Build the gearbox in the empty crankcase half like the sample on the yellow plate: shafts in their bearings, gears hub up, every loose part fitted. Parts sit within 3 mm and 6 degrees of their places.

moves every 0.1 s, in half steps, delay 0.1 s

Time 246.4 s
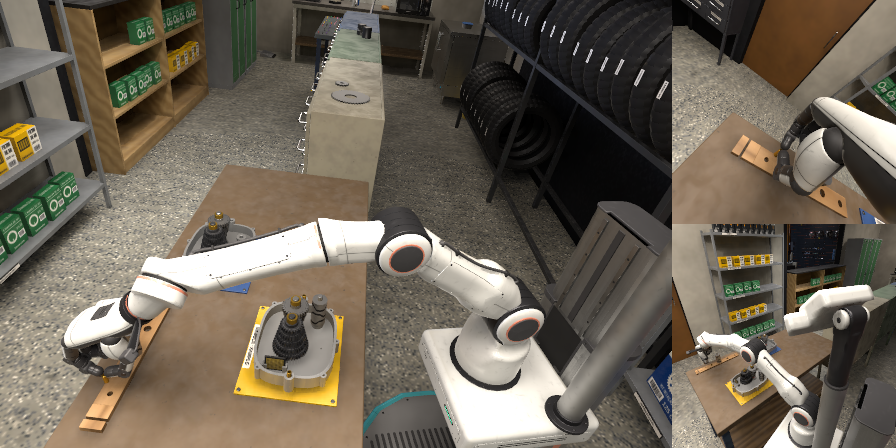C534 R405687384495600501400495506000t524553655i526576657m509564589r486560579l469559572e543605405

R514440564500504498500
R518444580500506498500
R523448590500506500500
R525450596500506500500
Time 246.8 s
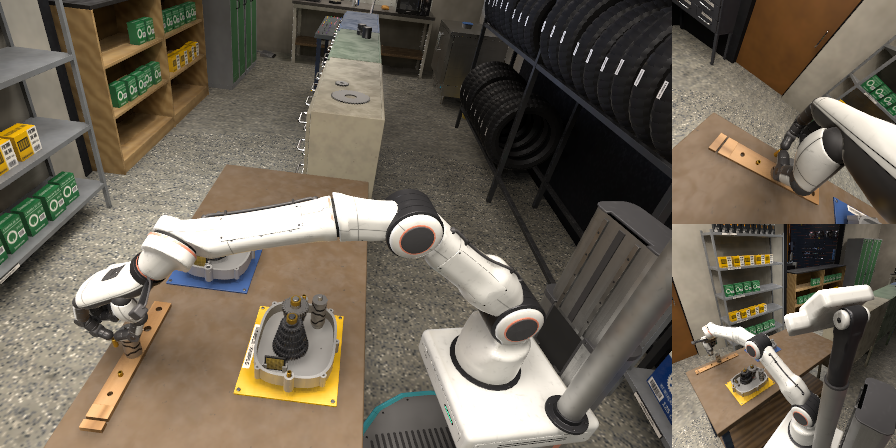C534 R408674398495600501401495510000t524553655i526576657m509564589r486561579l469559572e548597412

R525454598500506498500
R523462600500506498500
R523464602500506498500
R525468602500506498500
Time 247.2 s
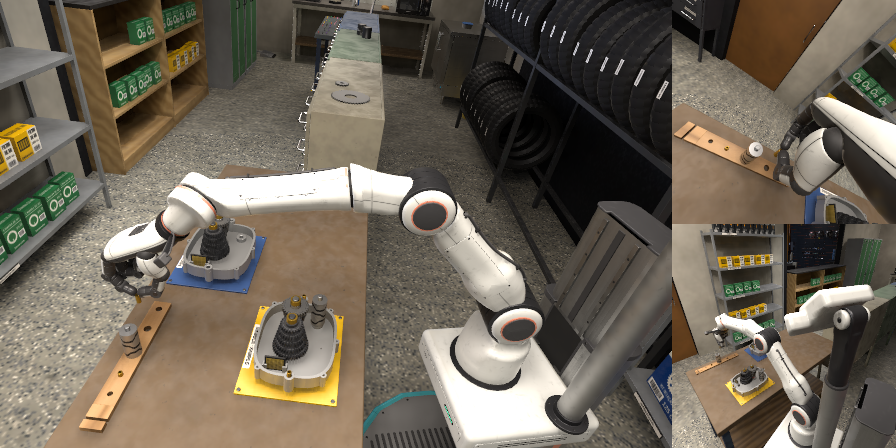C534 R413665421495600500401495514000t524553655i526576657m509564589r486561579l469559572e554592420

R525470602500506500500
R525474606500506500500
R525476606502506498500
R525480604502508498500
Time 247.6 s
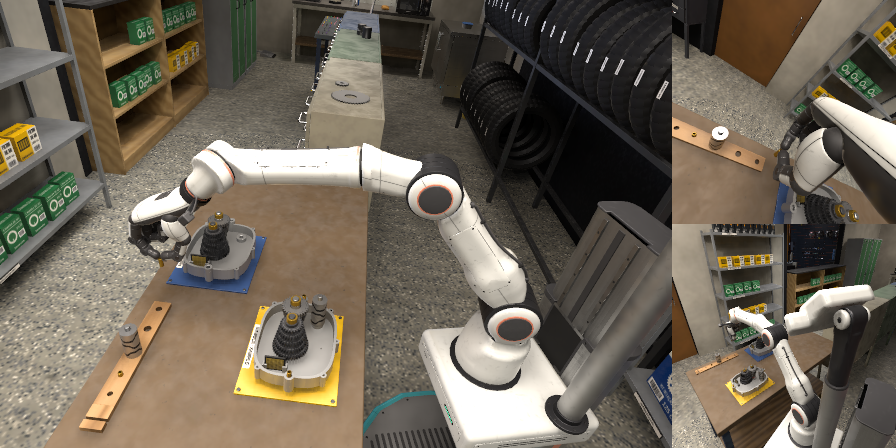C534 R418659444495600500402495519000t524553655i526576657m509564589r486561579l469559572e558589427

R525482606500508500500
R525486606500506500500
R525488604502506500500
R525494608502508500500
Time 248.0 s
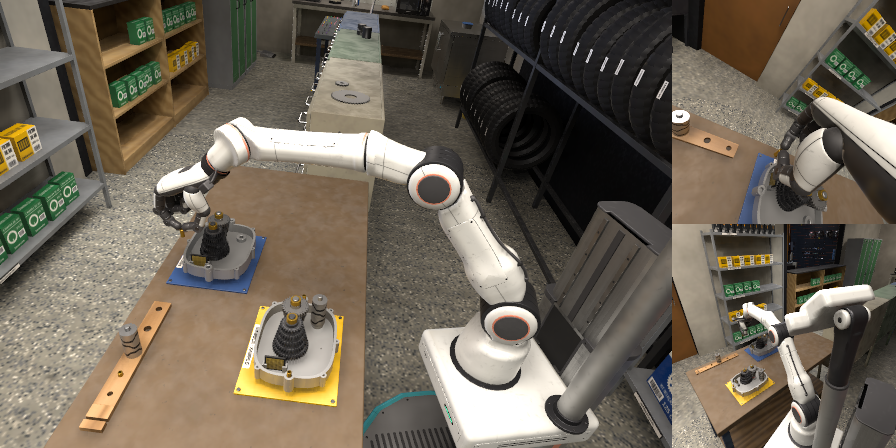C534 R423655467496600501403495524000t524553655i526576657m509564589r486561579l469559572e559589435

R525498604500508500500
R525502606500508500500
R527506606502506500500
R525516604502506500500
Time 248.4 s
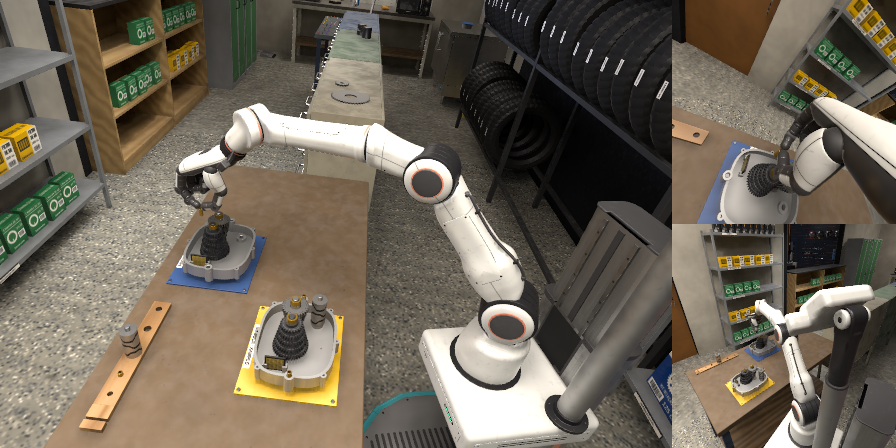C534 R428656491496600501404496529000t524553655i526576657m509564589r486561579l469559572e559592444

R523522600502508500500
R523536598502508500500
R523548592500506500500
R520564580500504500500
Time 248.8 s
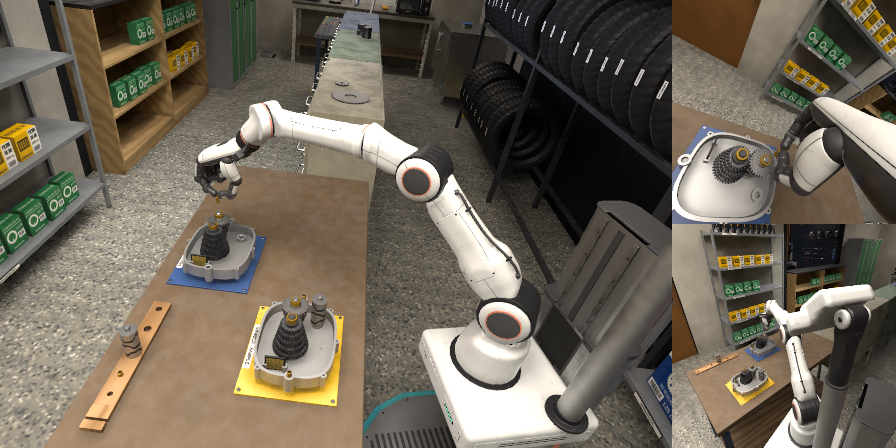C534 R433663513496600501406496534000t524553655i526576657m509564589r486561579l469559572e557599453

R516578564502504502500
R508580540
R506574520
R504540504
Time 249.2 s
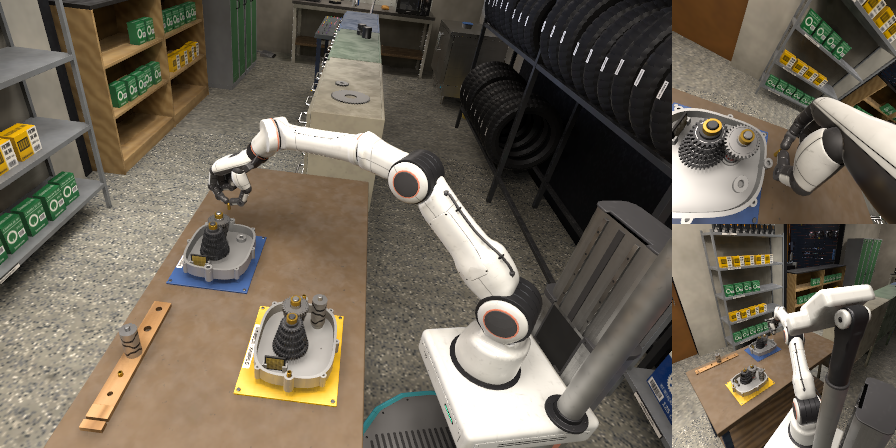C534 R436680526496600501407496536000t524553655i526576657m509564589r486561579l469559572e555604459

R502510498
hold
hold
hold
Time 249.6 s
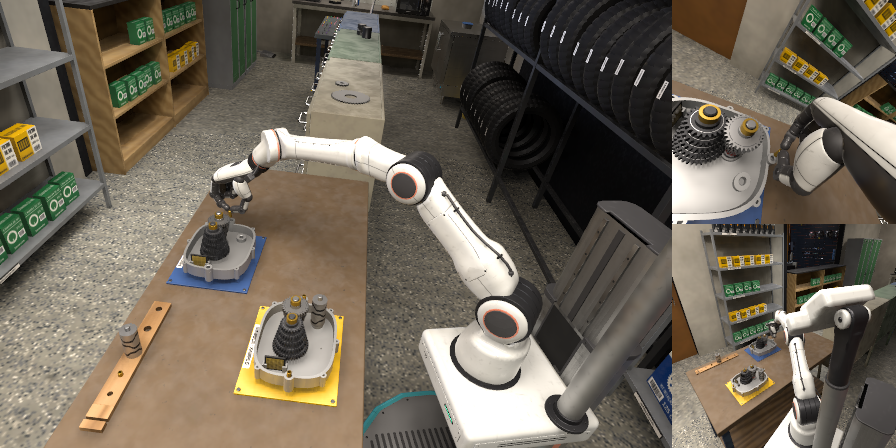C534 R436683526496600502407495536000t524553655i526576657m509564589r486561579l469559572e555604459

hold
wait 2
R504496496
hold
R502496496
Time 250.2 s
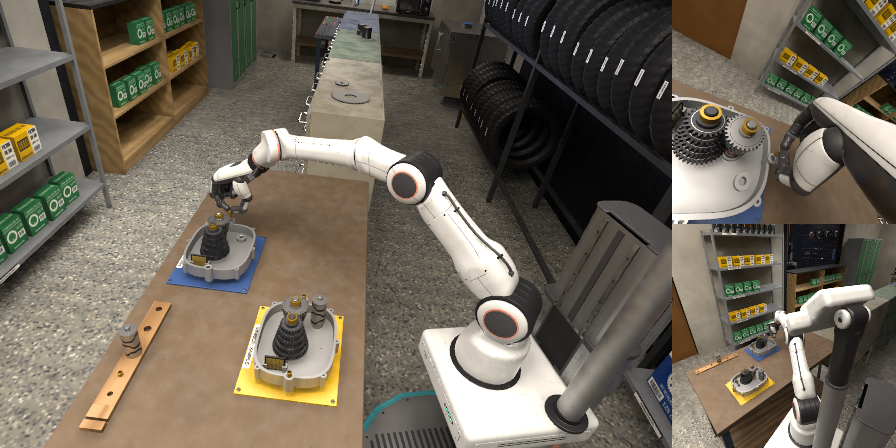C534 R436683526496600502407495536000t524553654i526576657m509564589r486561579l469559572e556603458

hold
hold
R506506502494500502500
R510514506490500506500
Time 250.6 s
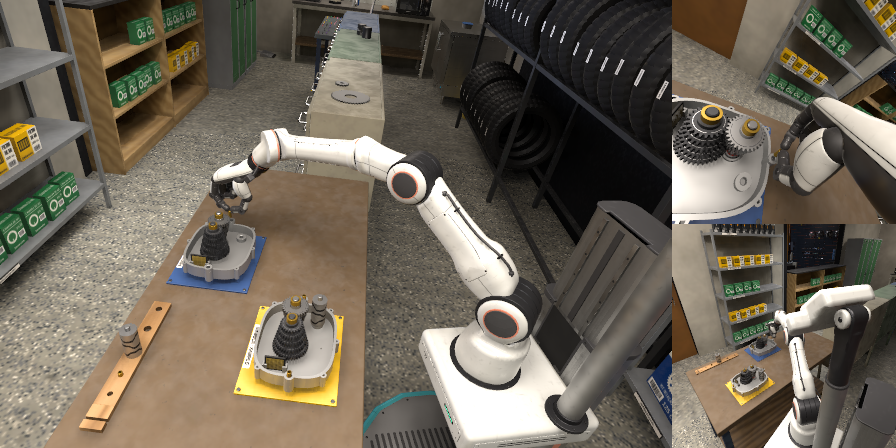C534 R436684526495600500407495536000t524553654i526576657m509564589r486561579l469559572e556604459

R508518506
R504514500
R502510498
R502508498
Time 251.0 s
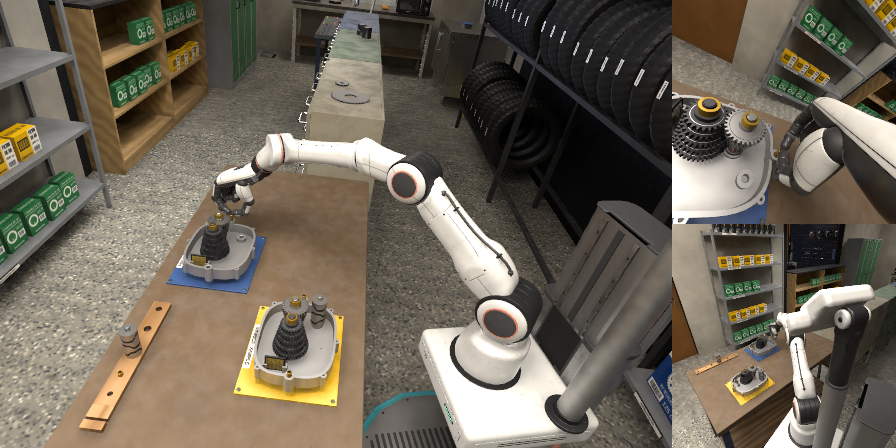C534 R437688527493600498407495536000t524553654i526576657m509564589r486561579l469559572e556605460

R502506498
R502504498
hold
hold
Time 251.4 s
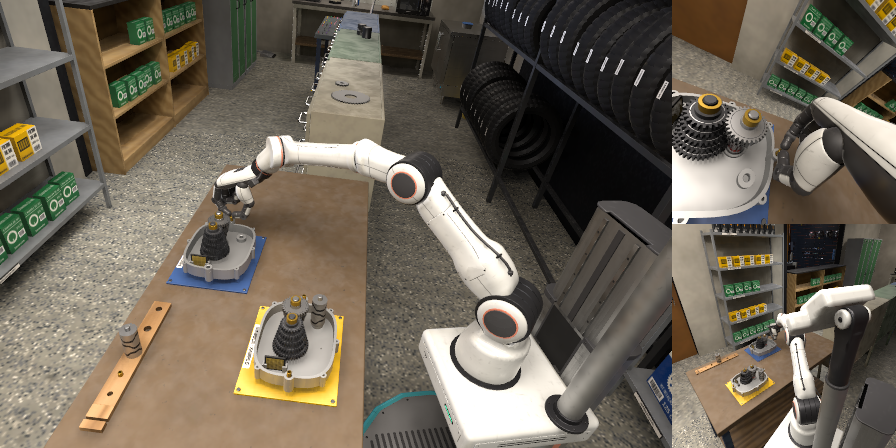C534 R437689527493600498407494536000t524553654i526576657m509564589r486561579l469559572e556605460

hold
Rt500504499i501496498
Rt500499500i500499500
R502498498i500501500
R502492498t500498500i500502500
R504482498t500497500i499503500
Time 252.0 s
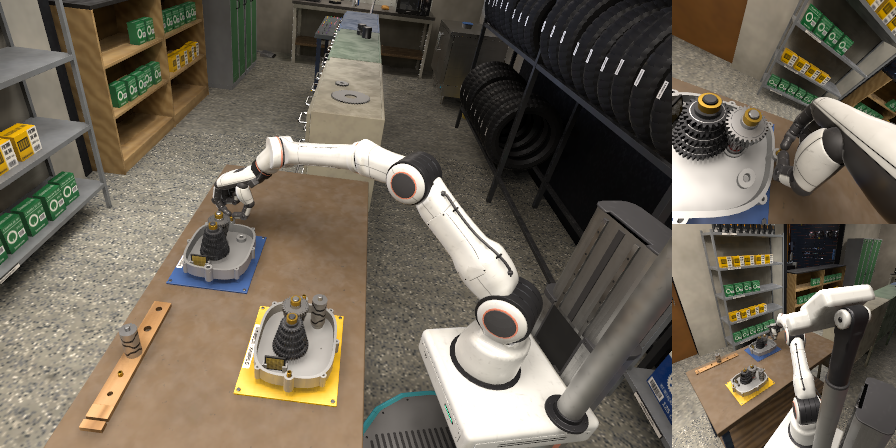C534 R437689527493600498407495536000t524552655i526577657m509564589r486561579l469559572e556605460

R504470498t500494500i499509500m500497504r500498505l501498505
R502456496t500489501i498513499m500500507l500498505
R500444488t500490501i499512499m500499508r500496506l501497508
R496434474t500495500m499500509r500498507l500499505
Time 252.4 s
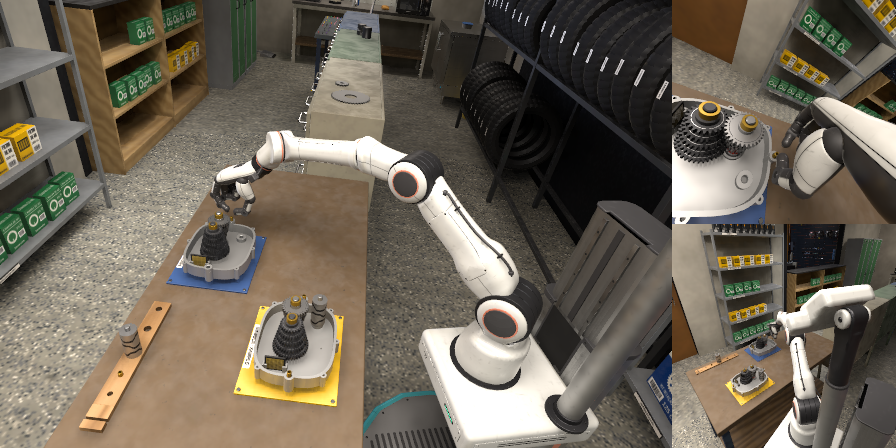C534 R437682526493600498407494536011t524544655i525588657m509563594r486559584l469557576e557602459

R492430456m499500508r500500506l500500504
R486436432500498498500m500500507r500500506l501500502
R482448412m500500503r500500503l501500502
R477464398500498498500m500500502r500500503l501500502
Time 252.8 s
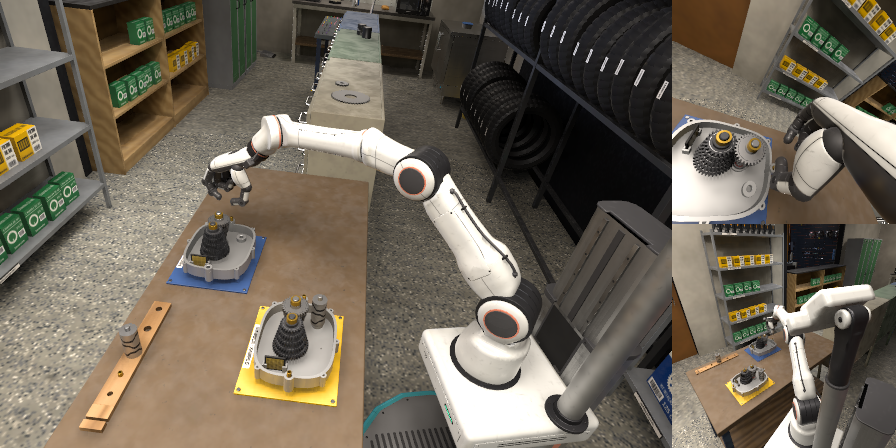C534 R434668515493600497407495536016t524541655i525593656m509562604r486557592l469556582e558596452

R475474394502496498500m500500501l500500502
R475486392l500499502
R477494392500498498500
R477498394500498498500
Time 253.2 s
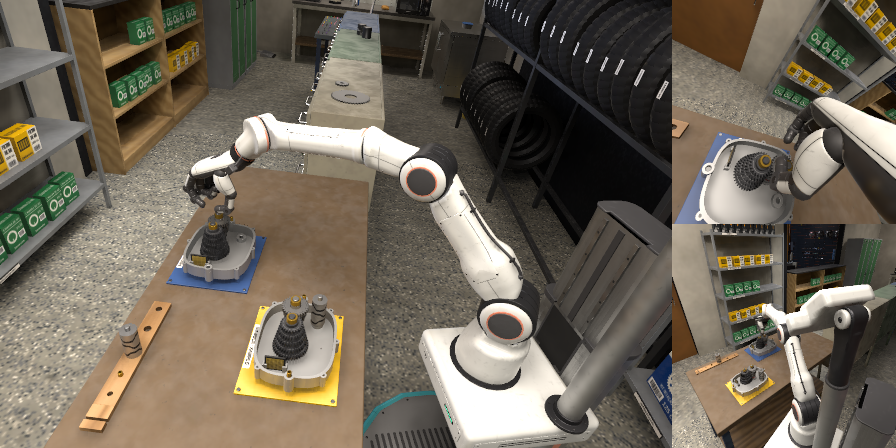C534 R428664491494600498406495534015t524541655i525593656m509562605r486557594l469556584e559592442

R475502392500496498500l501500500
R475506394502496498500
R475508394500496498500
R475508392500496498500
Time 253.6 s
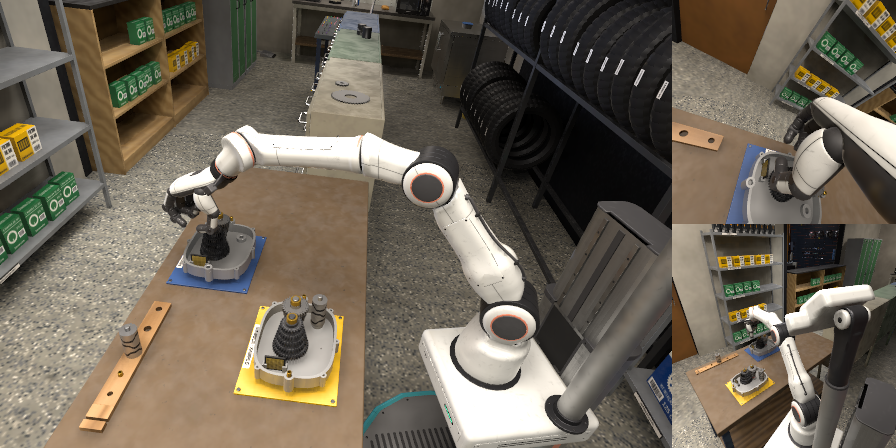C534 R422665468496600499405497532015t524541655i525593656m509562605r486557594l470555584e557591433

R475510394
R475512392500498498500
R475512396500498498500
R475512396500496498500
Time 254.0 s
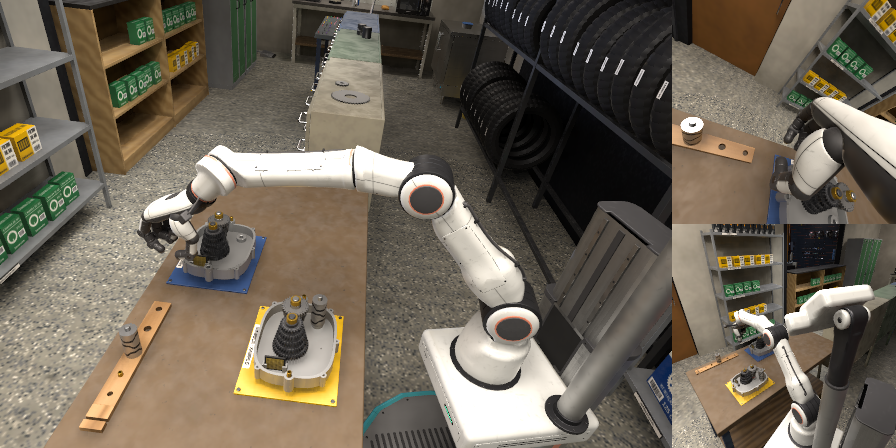C534 R416668444498600499405498530015t524541655i525593656m509562605r486557594l470556584e553593425

R473512394
R473512394500498500500
R475512394500496500500
R479510406
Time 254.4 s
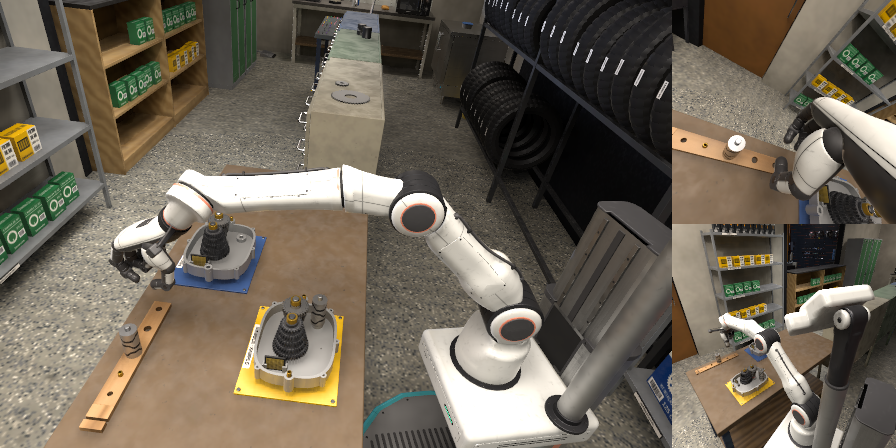C534 R410671420500600500404500528015t524541655i525593656m509562605r486557594l470556584e547599416

R484506422500498500500
R490504456
R498500486
hold
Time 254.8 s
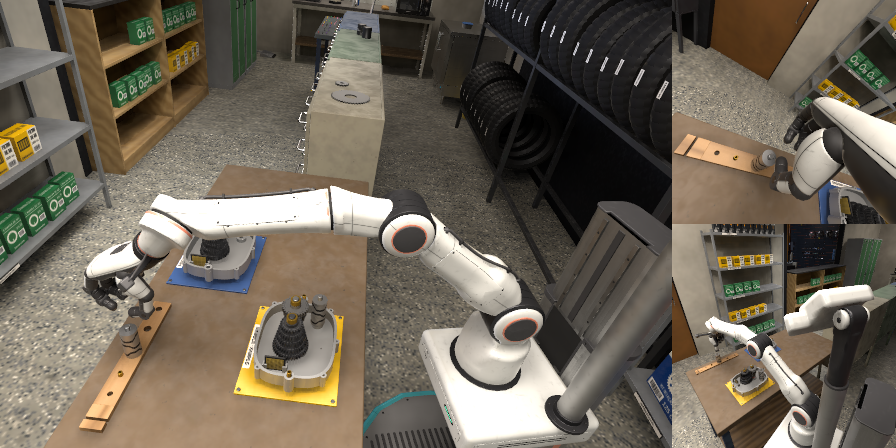C534 R406673407500600501404500527015t524541655i525593656m509562605r486557594l470555584e543603412

hold
hold
hold
hold
R502498502
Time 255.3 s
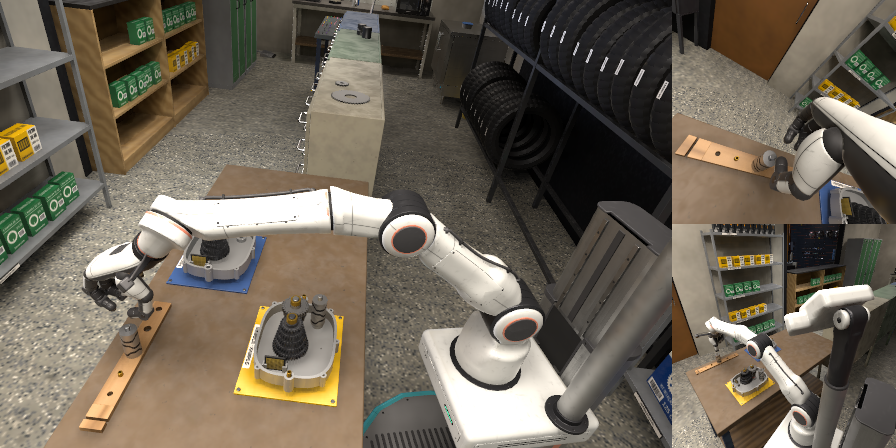C534 R406673407500600500404500527015t524541655i525593656m509562605r486557594l470555584e544603412

R502498506
hold
hold
hold
R502522500t500494500i499506500
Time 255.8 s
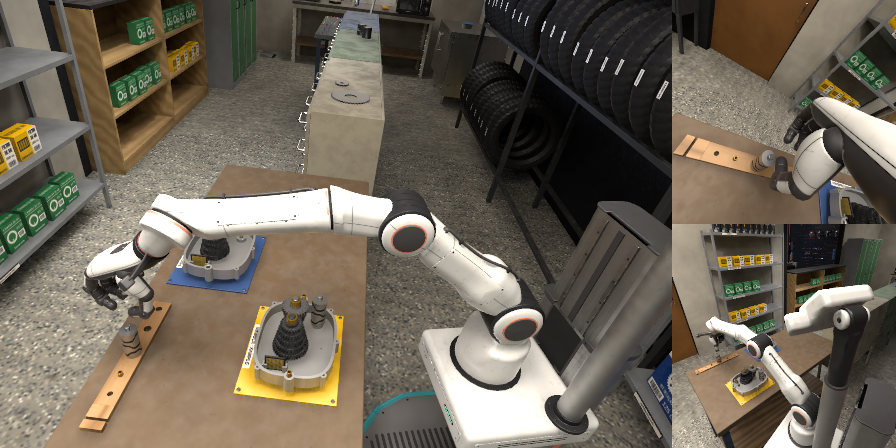C534 R406673408500600500404500527015t524541655i525593656m509562605r486557594l470555584e544603412

R502544498t499492500i498508500
R502556498i499506500
R502552500
R502548502
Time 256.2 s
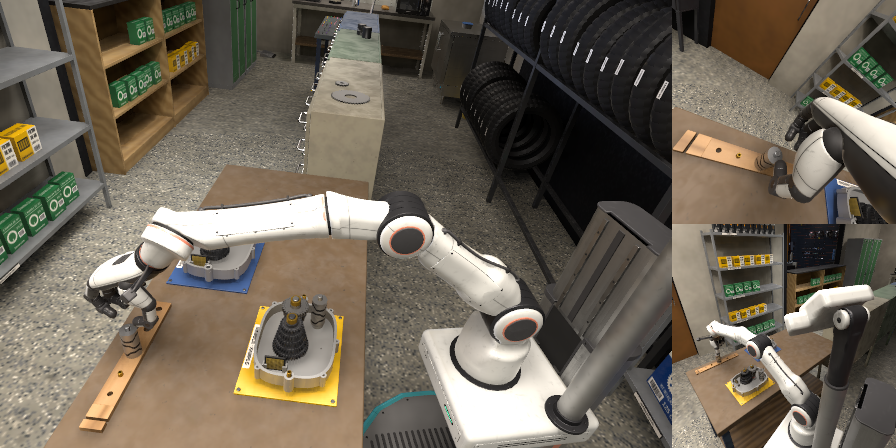C534 R406683407500600500404500527026t523533655i523600656m509562606r486557594l470555584e543604412

R502538502
R502530500
R502522500
R502510500
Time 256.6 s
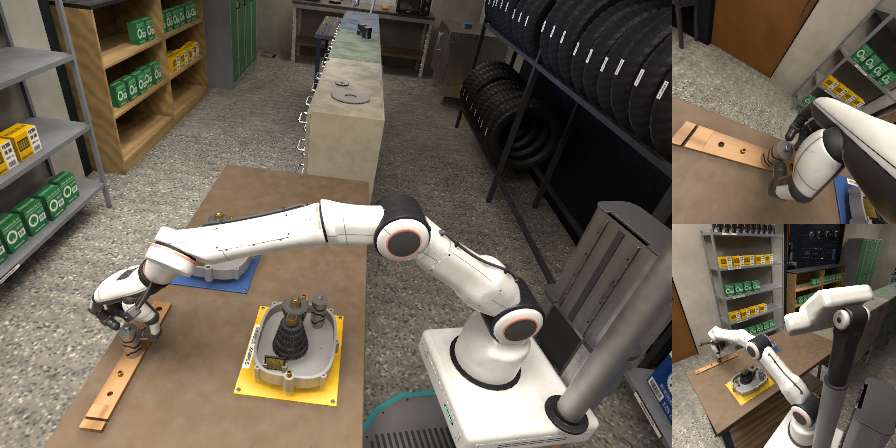C534 R406691407500600500404500527027t523533655i523600656m509562606r486557594l470555584e542606412

hold
hold
hold
Rt501506500i500497500
Rt501508500i500495500
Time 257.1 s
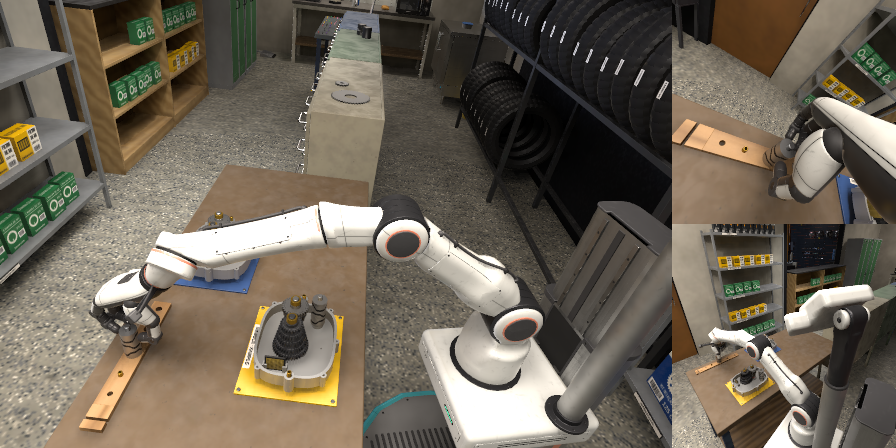C534 R406692407500600500404500527027t523533655i523600656m509562606r486557594l470555584e542606412

Ri501495500
Ri501495500
Rt500497500i501495500
Ri501495500
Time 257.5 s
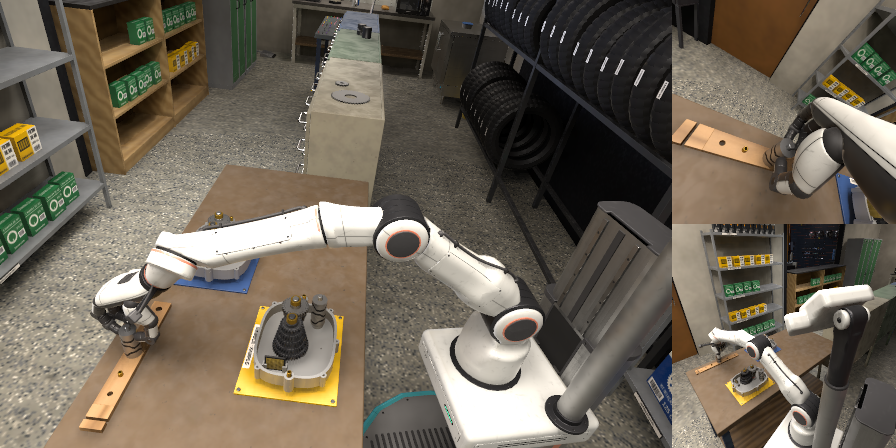C534 R406692407500600500404500527017t524540655i524594657m509562606r486557594l470555584e542606412

Rt500503498i500496498m500500498r500500498l500500499
Rt501511496i501491495m500499495r500500496l500500496
Rt501516494i502487493r500500496l501501496
Rt501514495m500500495r500500496l501501496
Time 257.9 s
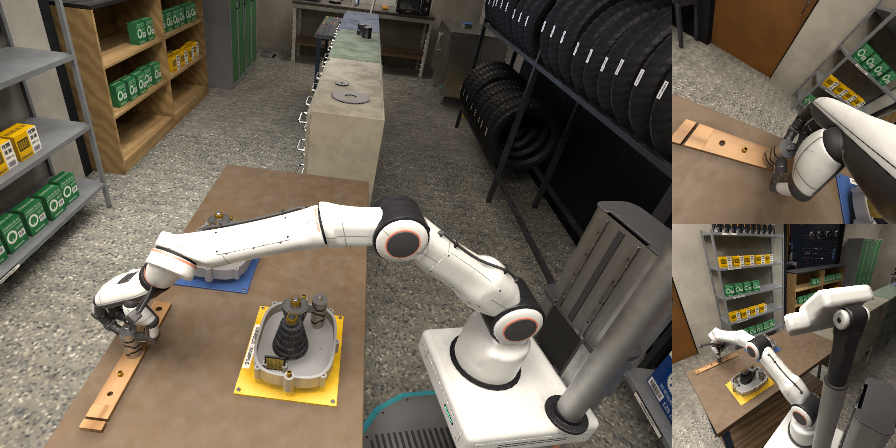C534 R406692407500600500404500527015t524539654i525591655m509561602r486557591l470556582e541606412

Rt501515495i502486494m500500495r500500496l501501496
Rr500500496
Rm500500496r500501496l500501497
Rt502514495m500500496r499501496l500501497
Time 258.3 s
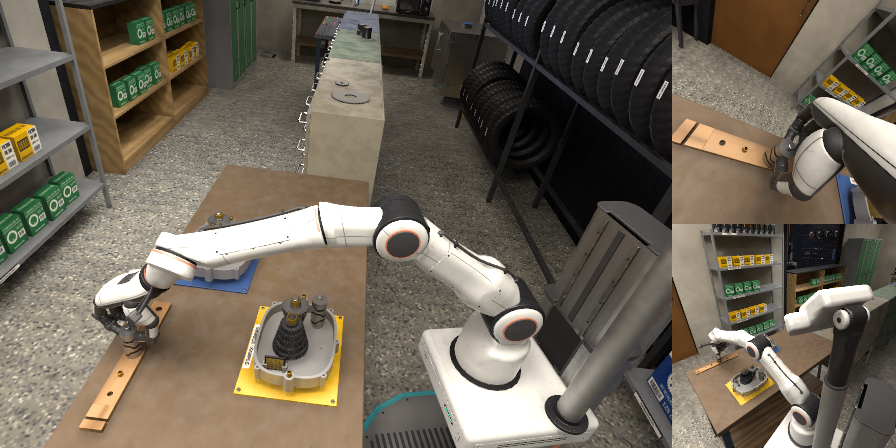C534 R406692407500600500404500527014t524540654i525591655m509561596r486557586l470557577e542606412

hold
Rm500501496r499501496l500501497
R500494500
hold
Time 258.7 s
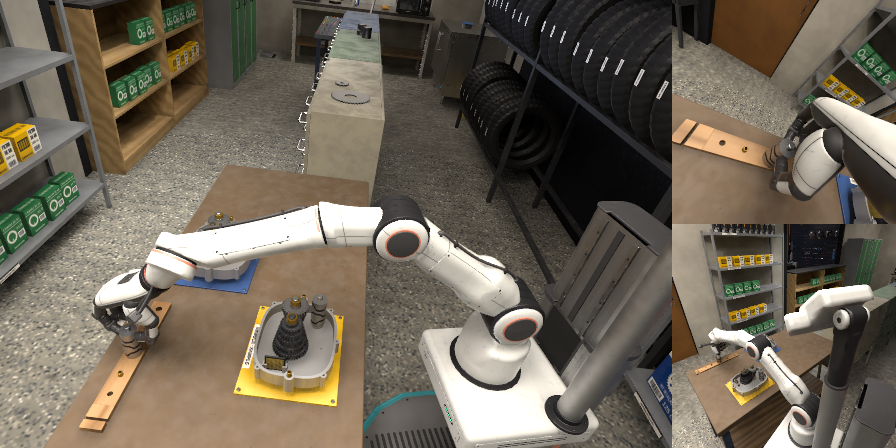C534 R406692407500600500404500527015t524540654i525591656m509562591r486558581l469558574e541606412

Rm500502498r500502498l500501499
hold
hold
R504486502
R504476502
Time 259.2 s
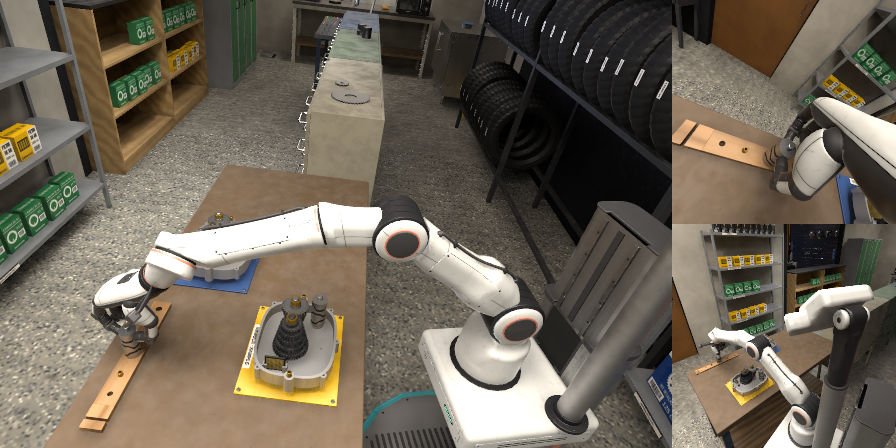C534 R406692407500600500404500527016t524540654i525591656m509564589r486560579l469560572e542606412

R504466504
R508462508
R514456520500502500500
R520456532
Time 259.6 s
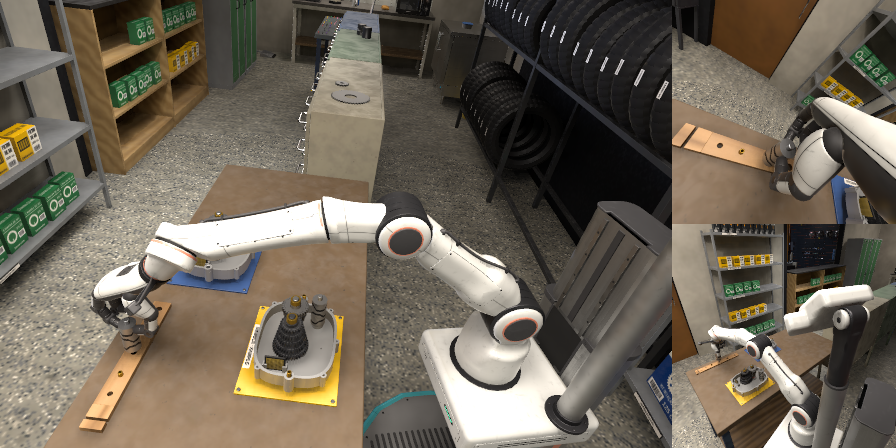C534 R407685409500600500404500527016t524540654i525591656m509564589r486560579l469560572e544602413

R526454542500504498500
R532452548500504498500
R536448558500504500500
R538448566500506500500
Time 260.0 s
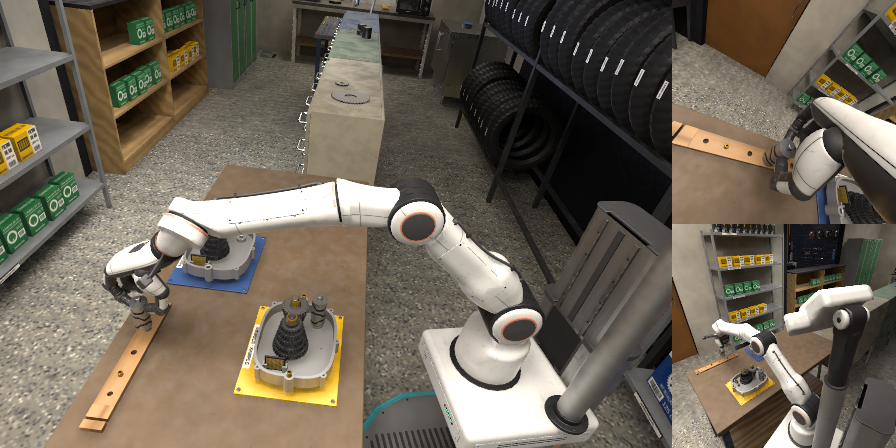C534 R413675418500600500405500530016t524540654i525591656m509564589r486560579l469560572e551594417

R542446574500506498500
R544446580500506498500
R544446586500508498500
R545448590500508498500
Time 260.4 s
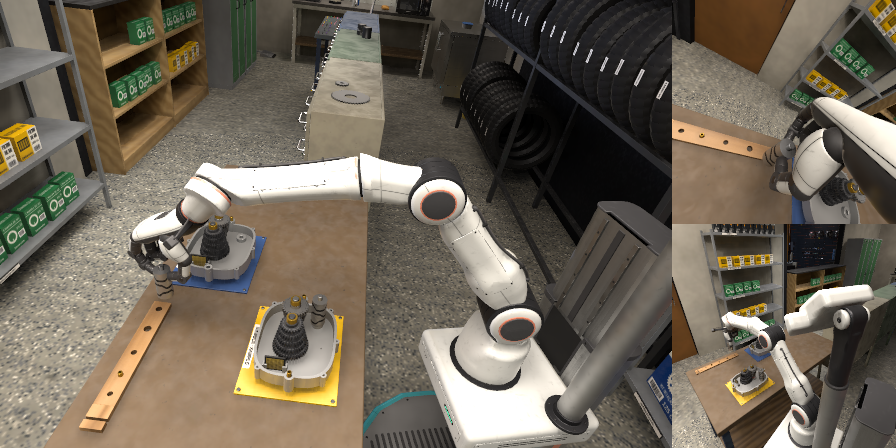C534 R422664435499600500406499534016t524540654i525591656m509564589r486560579l469560572e560587422

R545450592500508498500
R543454592500508498500
R541458594502508498500
R539462598502508500500
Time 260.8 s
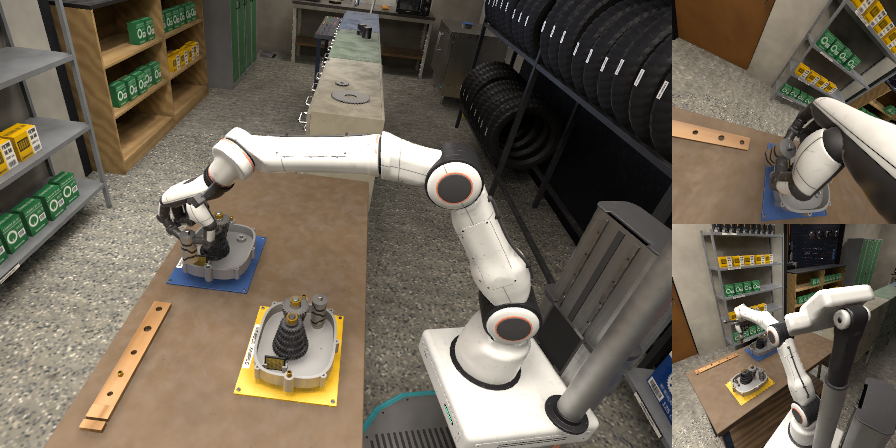C534 R431654455500600499408500540016t524540654i525591656m509564589r486560579l469560572e567583428

R537466600500508500500
R537472602500510498500
R533480604502510498500
R529488602502508500500
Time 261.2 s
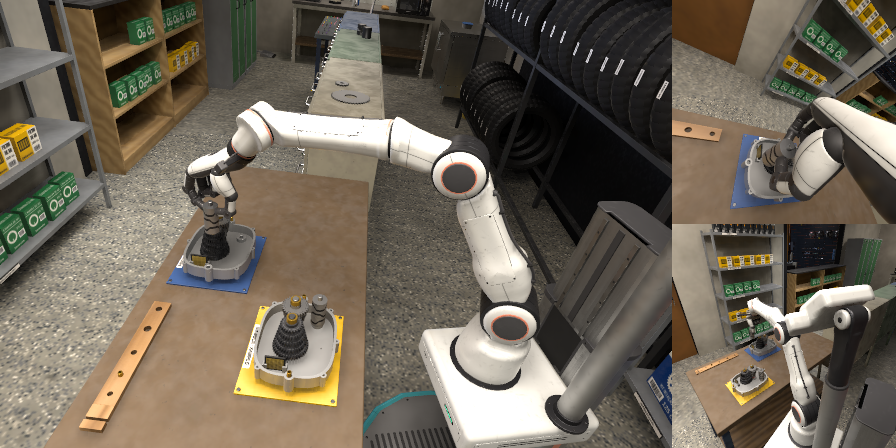C534 R439648478500600500411500546016t524540654i525591656m509564589r486560579l469560572e569582434

R529504602500508500500
R527518602500510500500
R521540592502508500500
R516560582502506500500
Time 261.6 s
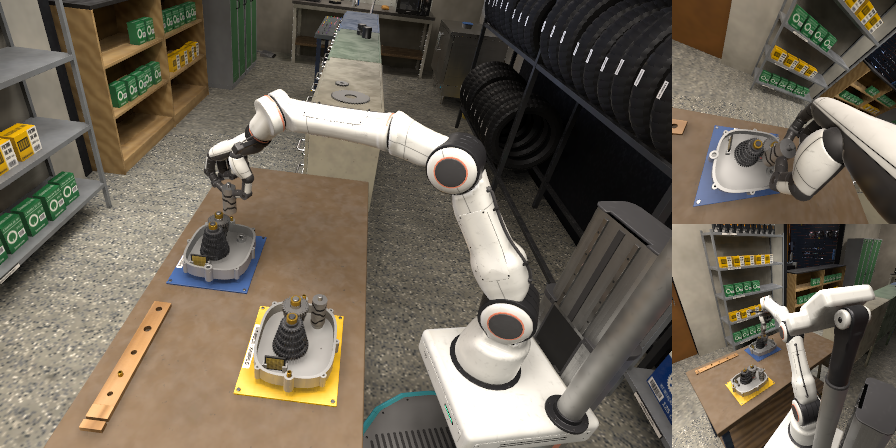C534 R444651501500600499415500552016t524540654i525591656m509564589r486560579l469560572e568585442

R512580560502506500500
R508592544
R506588522502502502500
R504576508
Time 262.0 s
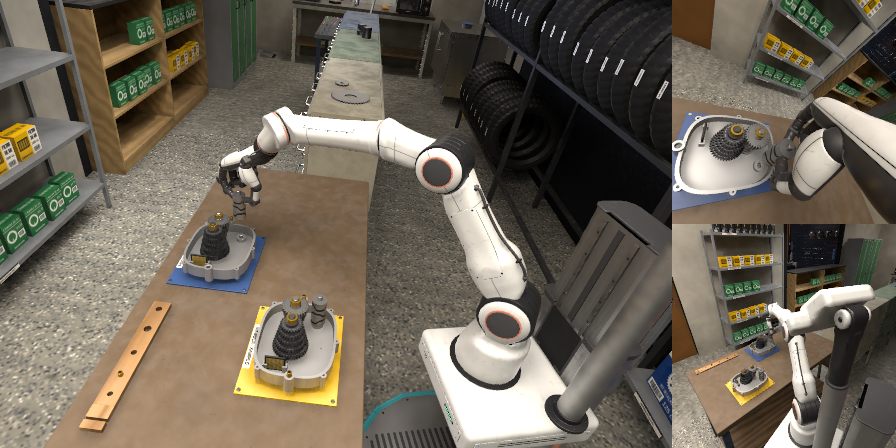C534 R447670514501600499416501555016t524540654i525591656m509564589r486560579l469560572e565589447

R502540500
R502512498
Rt500514495i503485494r500501500
hold
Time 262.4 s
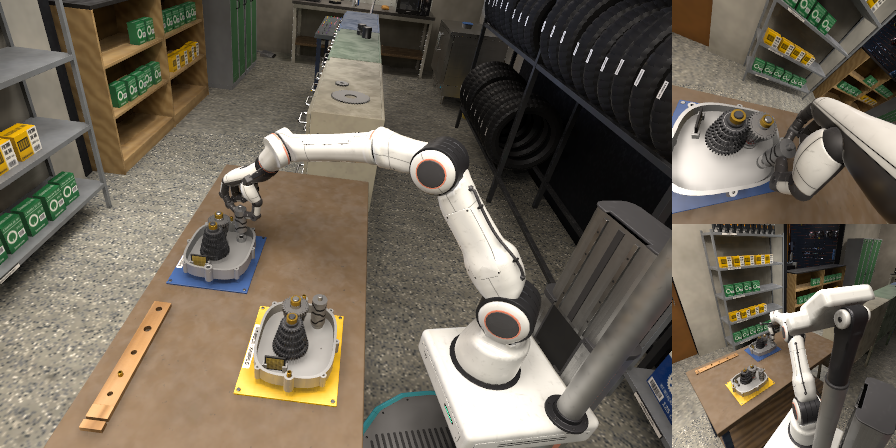C534 R447678514500600500416500555016t524540654i525591656m509564589r486560579l469560572e564590448

hold
hold
hold
hold
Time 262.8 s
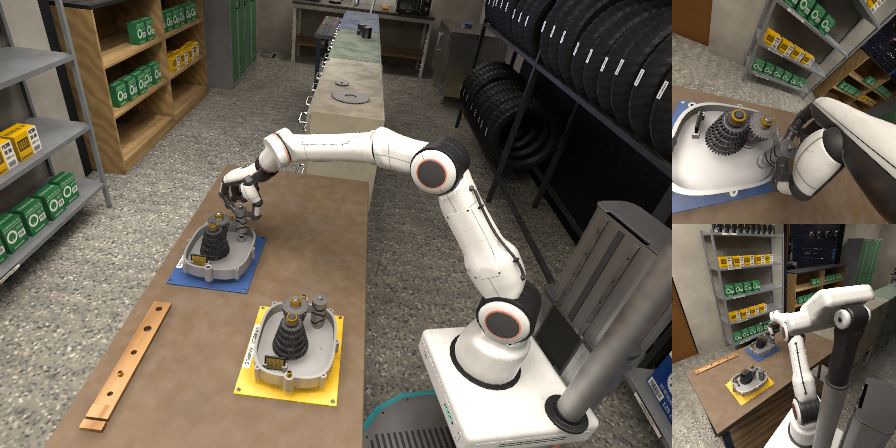C534 R447678514500600500416500555016t523540654i525591656m509564589r486561580l469560572e564590448

R502496496
hold
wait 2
R502504498
R502512498500500502500
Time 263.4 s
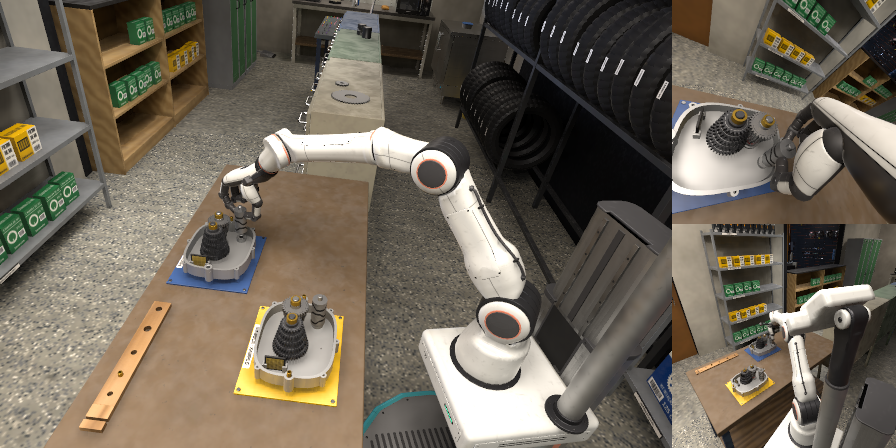C534 R447678514500600500416500555016t523540654i525591656m509564589r486561580l469560572e564590447

R502516498
R502512500
R502510500
R504510498
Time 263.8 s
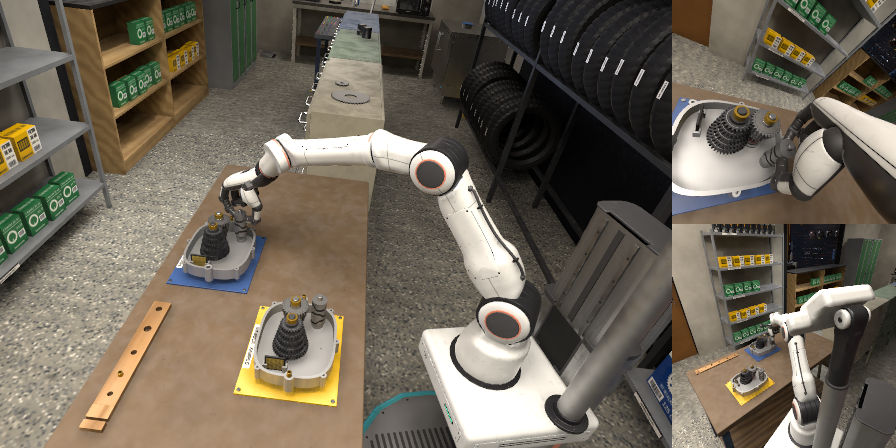C534 R446682514499600500416499555016t523540654i525591656m509564589r486561580l469560572e564590448

R504508498
R502504498
hold
hold
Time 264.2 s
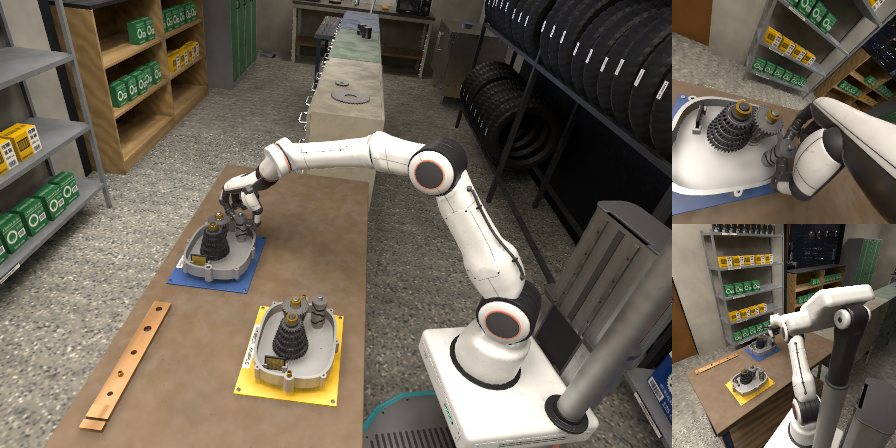C534 R447684514499600500416499555016t523540654i525591656m509564589r486561580l469560572e563590448

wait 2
Rt502511496i502489495
Rt501504499i501496499
R502494500t500499500i500501500
R502492500t499499500
R502484498t499498500i499501500
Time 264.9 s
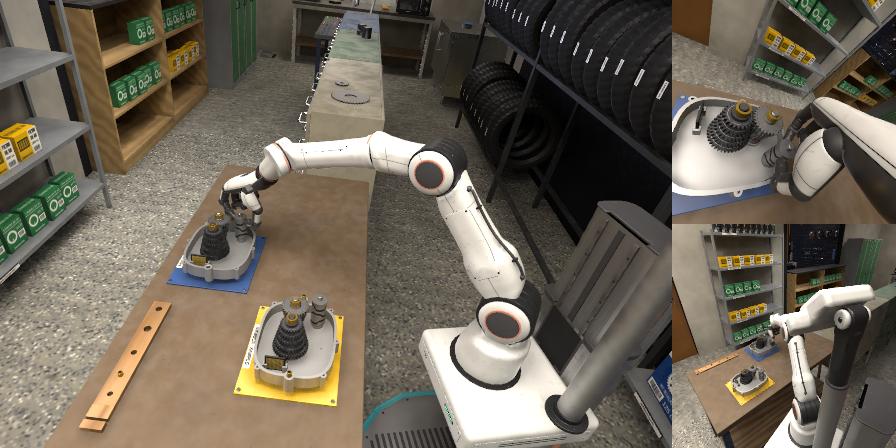C534 R446684514499600500416499555019t523538655i525593657m509564589r486561580l469560572e563591448

R504474498t500498500i500502500
R504460496t500495500i499507499m500499503r500499502l500499502
R502450492t500493500i499507499m500499508r500496505l500500504
R494442476500498500500t500496500m500499508r500497509l500498505
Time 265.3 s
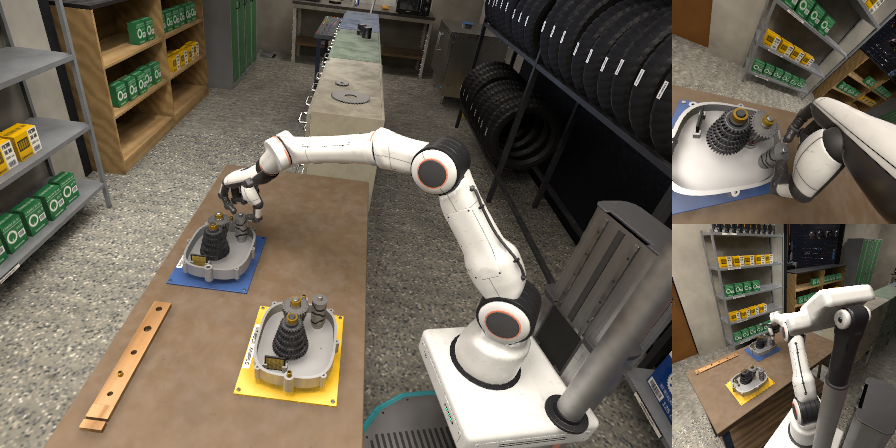C534 R446676513499600500416499555026t523533655i524598656m509563593r486559582l468559574e565589447

R490444456500494500500t501499500m500500509r500499506l502497508
R482454430500492500500t501501500m500499508r500500504
R478468414500490500500m500499507r500500503l500500504
R473484404500488500500r500500503l500500503
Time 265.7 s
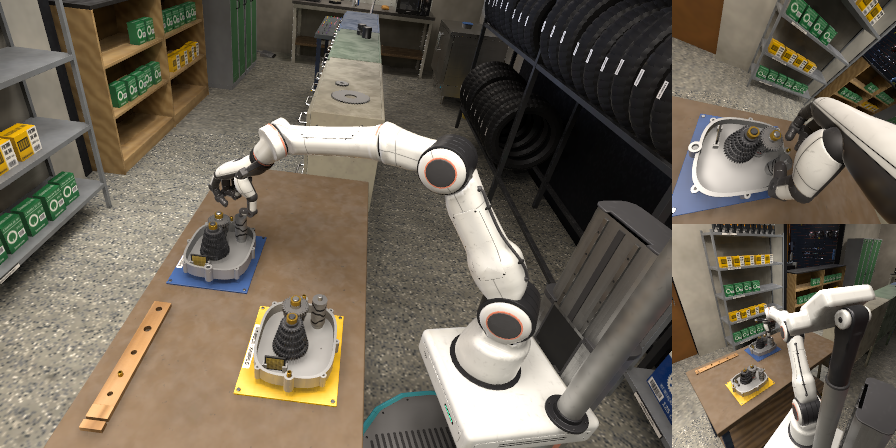C534 R442667499499600500413499550028t523532655i524600656m509562604r486557589l470556582e566586441

R473492402500486500500r500500503
R473502400500486500500i499500501r500500503
R473506400500488502500l501499501
R473510400500488502500
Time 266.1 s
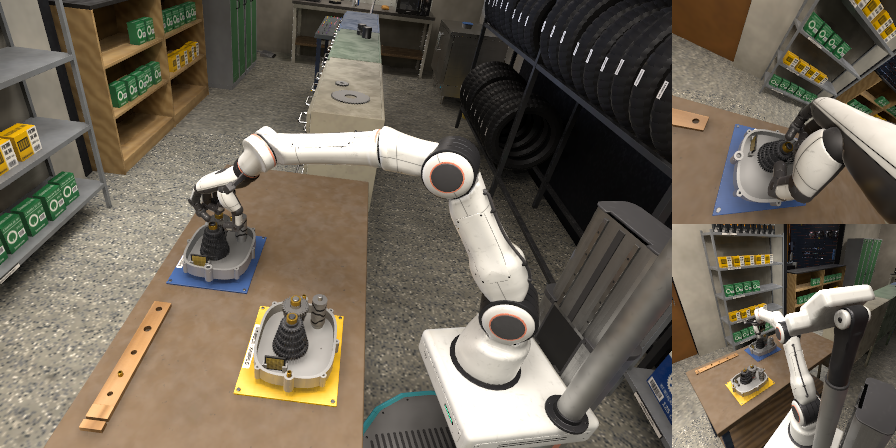C534 R435667477498600501409498541027t523532655i523600657m509562605r486557593l470556584e566584434

R473512402498488502500
R473518400498488502500
R473520402500488500500
R473520404500486502500
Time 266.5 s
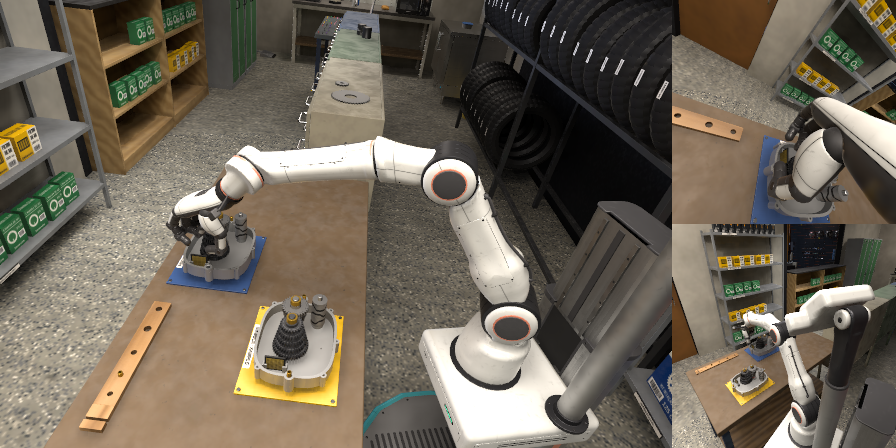C534 R429671456498600501406498533027t523532655i523600657m509562605r486557593l470555585e563585428

R471522404498486502500
R473526406498488502500
R473528404498488502500
R473528404498488502500
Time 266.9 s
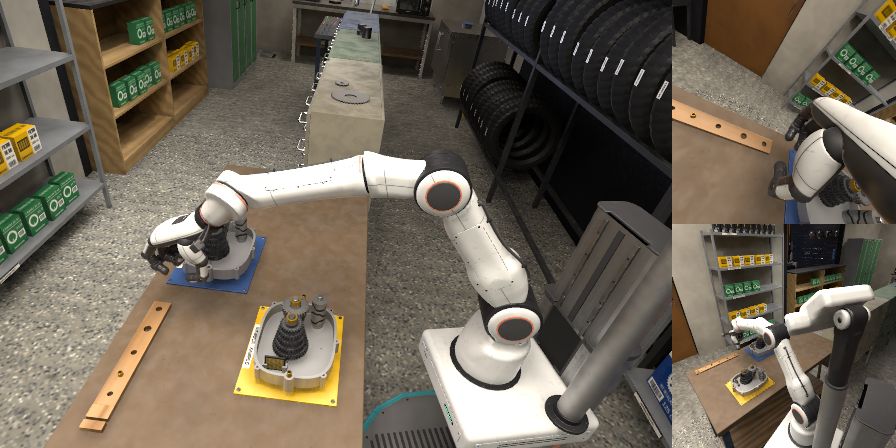C534 R422677434497600501403497523027t523532655i523600657m509562605r486557593l470555585e558588422

R473528406500488502500
R473530406500488502500
R473532406498488502500
R473534406498488502500
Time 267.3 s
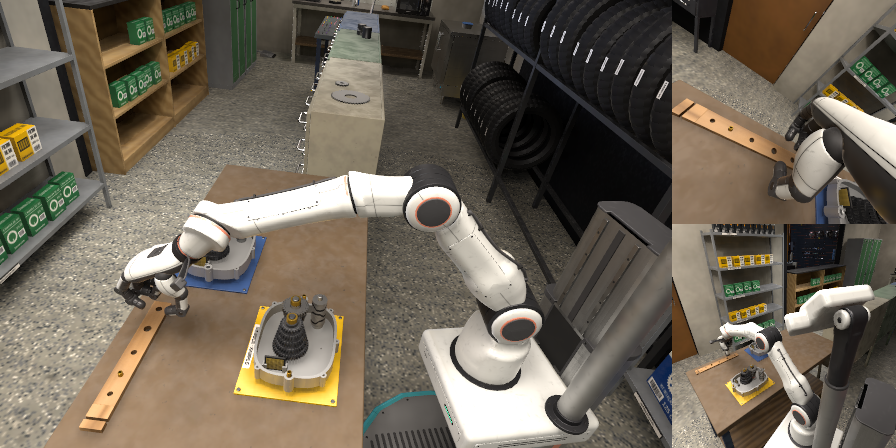C534 R416684413497600501401497514027t523532655i523600657m509562605r486557593l470555585e552593416

R475534410500488502500
R478532418500490502500
R482526434498492504500
R490514464
